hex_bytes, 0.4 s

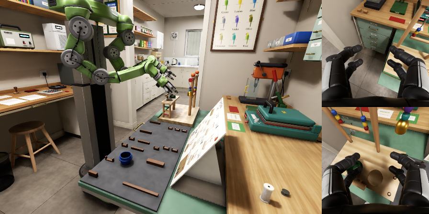R 100 244 1057, 73 67 13, 8 9 -99, 66, tips 18 -41 147, 18 41 147, -18 41 146, -18 -41 146. L 123 182 1424, 82 57 2, 2 0 -100, 60, tips 18 38 147, 18 -38 147, -18 -38 146, -18 38 147. Base. Camera 462, 1 33 94, 100 -3 0

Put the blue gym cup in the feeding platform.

6BCC917389527418447A98008008008008008008008008008008008008018057FE800800800859800800800800800800800800800800800800800800800
